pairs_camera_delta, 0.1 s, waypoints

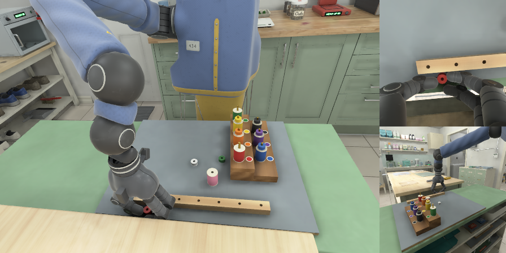R -107 221 544, 11 79 60, 95 9 -29, 12, tips 0 -21 158, 15 17 160, -15 12 160. Camera 509, -9 -79 -61

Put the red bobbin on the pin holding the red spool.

position x=+0 y=+0 z=+0 rotation rx=+0.3 ry=-0.1 rz=+0.1 grip=-2 thumb thumb_x=+0 thumb_y=+2 thumb_z=+0 index index_x=+0 index_y=-2 index_z=-1 middle middle_x=+0 middle_y=-3 middle_z=-1
